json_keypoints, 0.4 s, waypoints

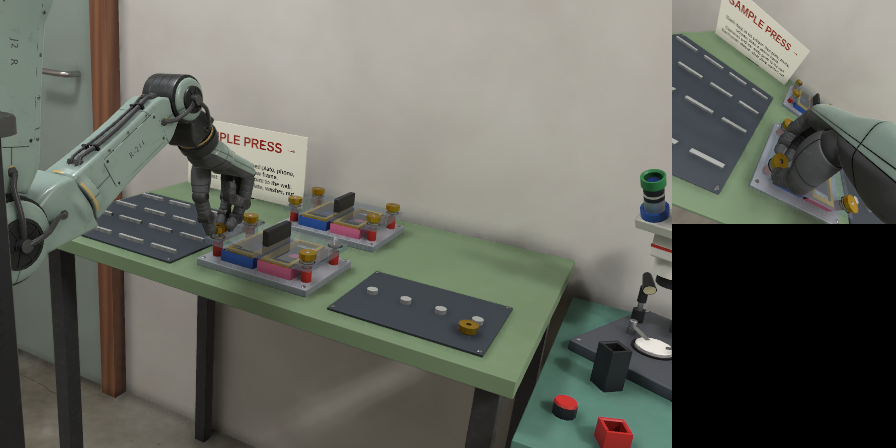R 466 -40 71, 2 -1 -100, 97 -25 2, 20, tips 19 35 148, 31 74 150, 8 74 150, -13 51 67. Camera -491 -542 431, 91 27 -31, 31 -95 8
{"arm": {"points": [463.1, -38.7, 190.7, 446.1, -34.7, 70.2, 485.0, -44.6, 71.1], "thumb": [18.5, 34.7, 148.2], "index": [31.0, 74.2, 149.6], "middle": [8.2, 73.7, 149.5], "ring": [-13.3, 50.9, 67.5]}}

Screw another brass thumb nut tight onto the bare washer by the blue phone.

{"arm": {"points": [465.7, -38.7, 188.6, 455.9, -36.8, 68.3, 481.0, -43.1, 69.0], "thumb": [19.5, 38.8, 147.2], "index": [31.0, 72.2, 148.7], "middle": [8.2, 71.7, 148.6], "ring": [-13.3, 50.9, 67.4]}}
